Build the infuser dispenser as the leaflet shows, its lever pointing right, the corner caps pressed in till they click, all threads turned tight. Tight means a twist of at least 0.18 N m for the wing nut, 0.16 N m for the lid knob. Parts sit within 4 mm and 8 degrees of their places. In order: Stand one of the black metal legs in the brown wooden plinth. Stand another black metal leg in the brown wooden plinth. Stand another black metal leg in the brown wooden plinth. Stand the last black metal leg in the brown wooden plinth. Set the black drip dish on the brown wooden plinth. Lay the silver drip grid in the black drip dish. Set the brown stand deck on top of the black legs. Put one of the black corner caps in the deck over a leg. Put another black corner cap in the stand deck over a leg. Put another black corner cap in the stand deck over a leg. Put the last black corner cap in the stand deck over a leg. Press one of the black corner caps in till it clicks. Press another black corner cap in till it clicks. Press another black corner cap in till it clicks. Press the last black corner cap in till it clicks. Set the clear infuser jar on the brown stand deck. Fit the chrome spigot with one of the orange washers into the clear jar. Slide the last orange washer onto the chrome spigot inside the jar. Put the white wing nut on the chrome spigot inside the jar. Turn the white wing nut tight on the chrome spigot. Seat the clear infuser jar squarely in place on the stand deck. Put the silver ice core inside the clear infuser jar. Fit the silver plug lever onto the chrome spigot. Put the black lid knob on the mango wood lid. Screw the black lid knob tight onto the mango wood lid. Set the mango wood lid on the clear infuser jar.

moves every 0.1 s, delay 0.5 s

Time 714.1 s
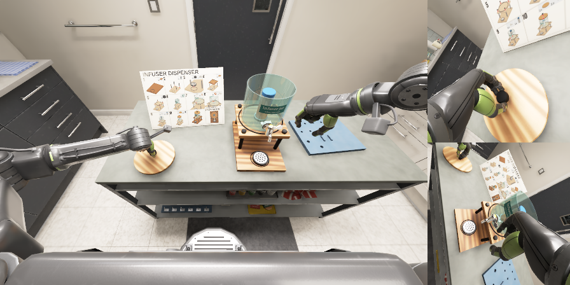C552 R571581330512599512430500572022t515522624i515572626m507544574r490540566l478539560e629550251 L424637349500600499533499406023t515476624i525437626m505439625r490460560l480461554e376566281 E500552

L500501498500527499500
L500501498500526499500r499499499l500499499
L499500498500526500500
L499500499500526500500
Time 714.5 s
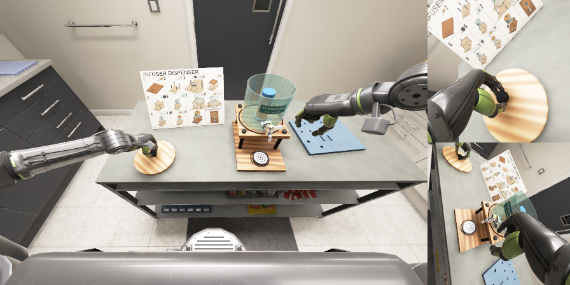C552 R571581330512599512430500572022t515522624i515572626m507544574r490540566l478539560e629550251 L425637349500600500475500403023t514476624i524437626m505439625r490459557l479460552e370560273 E500552

L499500499500526500500i498515495r500498499l500499500
L500500499500527500500e505513507
L499500498500530500500
L499500498500538500500
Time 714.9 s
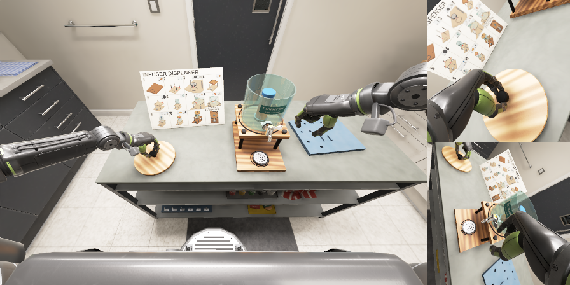C552 R570581330512599512430500572022t515522624i515572626m507544574r490540566l478539560e629550251 L425637349501600500440500420023t514476624i524437626m505439625r490458556l479459551e370557274 E500552

L499500498500544500500
L500500498500550500500
L499500498500554500500e531508537
L498500498500556500500
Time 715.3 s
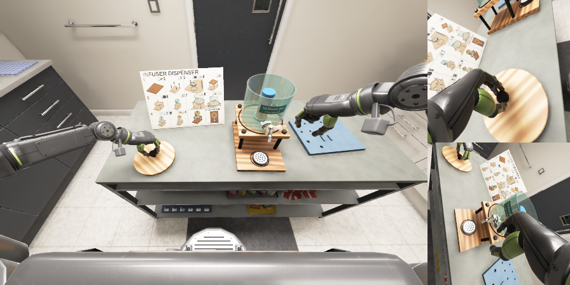C552 R570581330512599512430500572022t515522624i515572626m507544574r490540566l478539560e629550251 L425637349501600500413500450023t515476624i524437626m505439625r490457556l478458551e372560276 E500552

L498500499500556500500
L498500499500557500500e543501536
L497499499500555500500
L497499500500546501500
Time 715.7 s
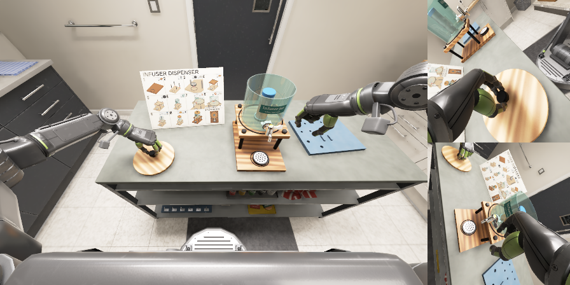C552 R571581330512599512430500572022t515522624i515572626m507544574r490540566l478539560e629550251 L425637348501600500402501518023t515476624i524437626m505439625r490457556l478458551e382566289 E500552

L498499499500535501500
L498499499501520501500
Lt501481495i498514495m501507497
Lt500485496i498512496m501505498
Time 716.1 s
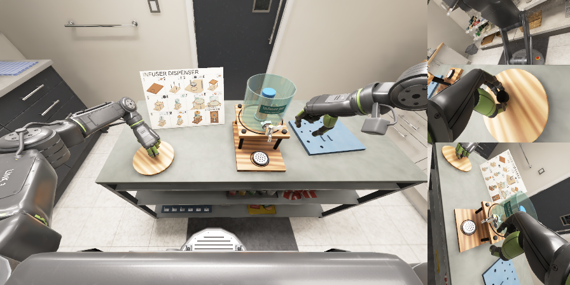C552 R570581330512599512430500572022t515522624i515572626m507544574r490540566l478539560e628550251 L425637348502600500445501584023t514476624i524437626m505439625r490457556l478458551e398566302 E500552

hold
hold
Lt501491498i498506498m500503499
Lt500499500i500501500m500501500
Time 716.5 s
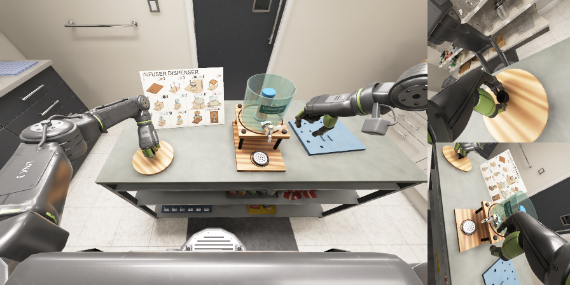C552 R570581330512599512430500572022t515522624i515572626m507544574r490540566l478539560e628550251 L425637347501600500475500597023t514476624i525437626m506439625r490457556l478458551e402566305 E500552

Lt500502500i500498500m500498500
Lt500504500i500496500m500496500
Lt501505500i500491500m500491500r500501502l500501501
Lt501503500i499492499m500491499r500502504l500502504
Lt501498500i499496499m500495500r500504505l501503504
Lt501496500r500502506l501501505
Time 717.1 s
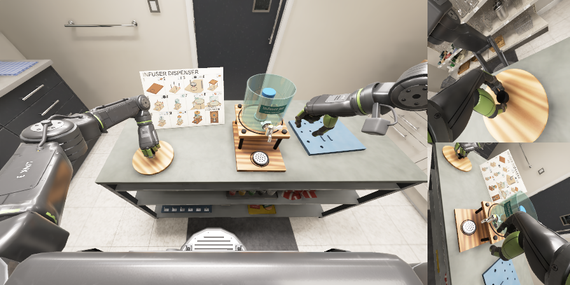C552 R570581330512599512430500572022t515522624i515572626m507544574r490540566l478539560e628550251 L425637348500600500475500597026t513478624i525436626m506438626r490457556l478458551e402566305 E500552

L500499499500490500500t501496500i500501500r500500504
L501500499500469500500r500499503l500500503e487501493
L500500499500451500500r500500502
L500499499500445500500r500500502l500500502
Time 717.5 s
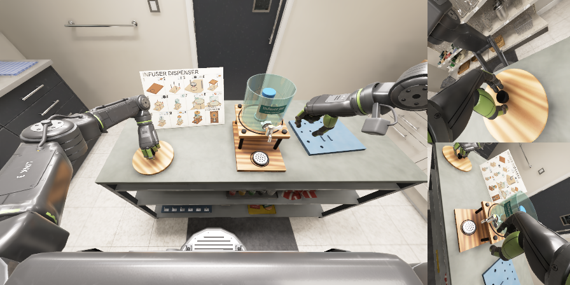C552 R570581330512599512430500572022t515522624i515572626m507544574r490540566l478539560e629550251 L425637348500600500475500597038t514481624i524428625m507428625r490459559l478460554e403566305 E500552

L500499499500444500500t501498500r500500502e462499469
L500499499500443500500t501497500
L501498499501444500500t501497500
L501499499501444500500e467491461
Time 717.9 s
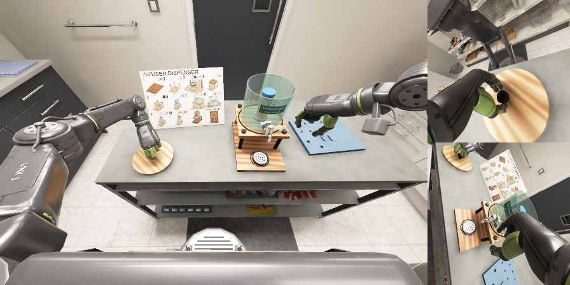C552 R570581329512599512430500572022t515522624i515572626m507544574r490540566l478539560e628550250 L425637348500600500432500573035t514479624i524429625m507429625r490460564l478461558e396566301 E500552

L501498499501448499500
L501498499501456499500e482485476
L502499500500462499500t502497500
L501499500500466500500
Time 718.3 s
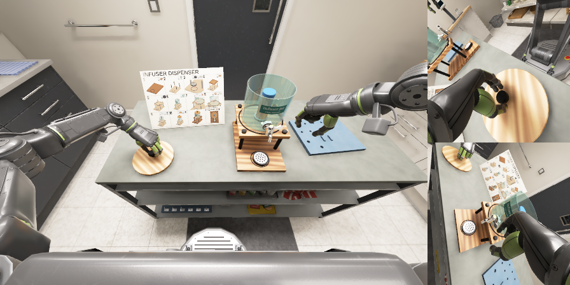C552 R571581330512599512430500572022t515522624i515572626m507544574r490540566l478539560e629550251 L425638348499600499401499510034t514478625i524429625m507429625r490459566l478461559e381566287 E500552

L501498499500470500500
L501498499501472500500
L501499499500473500500e497501494
L501498499500473500500t501498499e498511493
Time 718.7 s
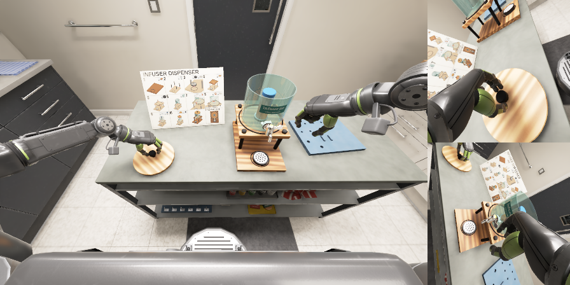C552 R571581330512599512430500572022t515522624i515572626m507544574r490540566l478539560e629550251 L425637349500600499416499446034t514478625i524429625m507429625r490459566l478461559e372559276 E500552

L500499500500470500500e499518493
L499499501501465500500e502523496
L499499501501462501500e505525501
L499498501500456501500
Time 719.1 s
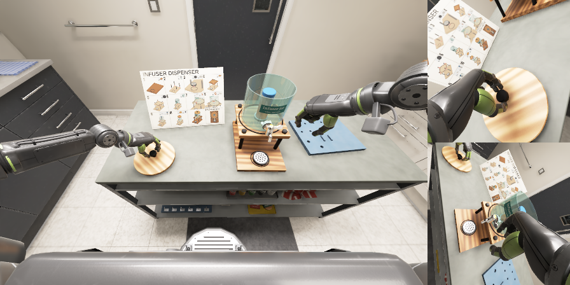C552 R571581330512599512430500572022t515522624i515572626m507544574r490540566l478539560e629550251 L425637349500600499445499416033t515477625i524429625m507429625r490459566l478461559e370557273 E500552

L499498501500449501500t501499500
L498498501500444501500
L499499500500445501500e528519533
L499499499500454501500e526510531
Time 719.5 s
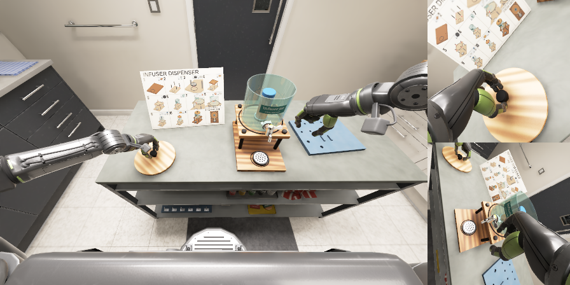C552 R571581330512599512430500572022t515522624i515572626m507544574r490540566l478539560e629550251 L425637349500600499491499400033t515477624i524429625m507429625r490459566l478461559e371566271 E500552

L499498499500465501500
L499499499499480501500
hold
hold
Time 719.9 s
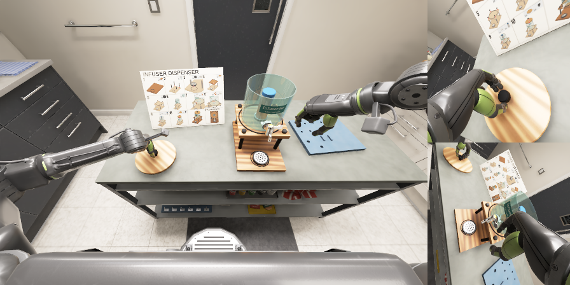C552 R571581330512599512430500572022t515522624i515572626m507544574r490540566l478539560e629550251 L424637349501600500562499422034t515477624i524429625m507429625r490459566l478461559e379575282 E500552

hold
hold
hold
hold
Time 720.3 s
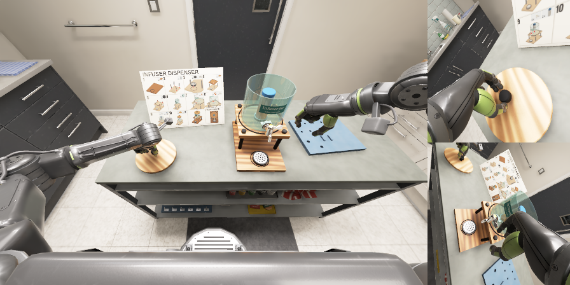C552 R570581330512599512430500572022t515522624i515572626m507544574r490540566l478539560e628550251 L424637349501600500585499447033t515477624i524429625m507429625r490459566l478461559e385577288 E500552

L499500499
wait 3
L502500502
L504500504
L505499505
L504498504
L503499502
